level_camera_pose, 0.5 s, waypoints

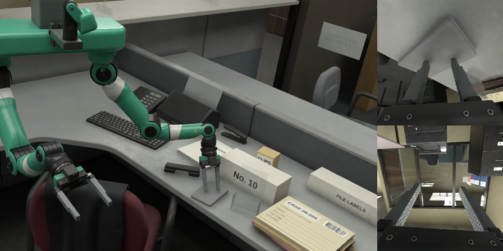R -156 745 972, 64 16 -75, 77 -12 63, 80. L 231 1080 1622, 19 88 -44, 95 -5 31, 43. Base. Camera 1111, 5 44 90, 99 -12 0
R461686493564516425577488563080 L558770656519588456595495531043 B500500500

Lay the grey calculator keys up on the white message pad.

L549771648505588453600495501043
